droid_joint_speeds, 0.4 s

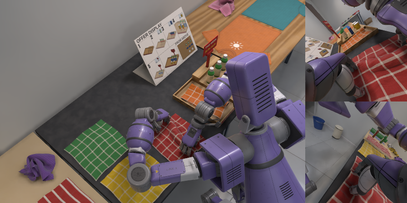R joints 139 4 -103 116 99 -36 -3, 280 177 15, -1 1 -100, -37 93 1, 32, tips 15 18 125, 21 66 126, 4 65 125, -12 65 122. L joints 105 76 -65 115 108 -64 -35, 461 232 31, 1 -1 -100, -37 93 -2, 63, tips 15 -8 124, 21 -86 125, 4 -85 125, -13 -85 121. Torso joints 273. Base. Camera -282 653 1256, 57 -29 -77, -48 -88 -3

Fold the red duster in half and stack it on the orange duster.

[0.00, 0.00, 0.00, 0.00, 0.00, 0.00, 0.00, 0.77, 0.000, 0.000, 0.000, 0.000, -0.017, 0.000, 0.000, -0.017, 0.001, 0.000, -0.016, 0.000, 0.05, -0.07, 0.02, -0.01, -0.02, -0.07, 0.08, 0.34, 0.000, 0.000, 0.000, 0.000, 0.000, 0.000, 0.000, 0.000, 0.000, 0.000, 0.000, 0.000, 0.000, 0.000, 0.000, 0.000]
